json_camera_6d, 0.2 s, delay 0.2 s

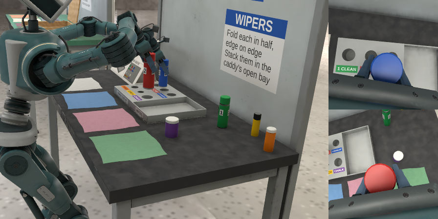R -52 -167 1499, 41 76 51, 43 33 -84, 45. L 4 -198 1936, 43 78 46, 30 35 -89, 45. Base. Camera 1500, 5 -94 -35
{"right": {"position": [-0.052, -0.167, 1.499], "rotation": [0.809, -0.558, 0.188, 0.425, 0.333, -0.841], "gripper": 0.045}, "left": {"position": [0.004, -0.198, 1.936], "rotation": [0.852, -0.517, 0.082, 0.299, 0.352, -0.887], "gripper": 0.045}, "base": [0.000, 0.000, 0.000]}

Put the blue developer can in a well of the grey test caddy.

{"right": {"position": [-0.053, -0.167, 1.499], "rotation": [0.808, -0.558, 0.187, 0.425, 0.333, -0.842], "gripper": 0.040}, "left": {"position": [0.016, -0.192, 1.927], "rotation": [0.852, -0.517, 0.082, 0.300, 0.352, -0.887], "gripper": 0.040}, "base": [0.000, 0.000, 0.000]}
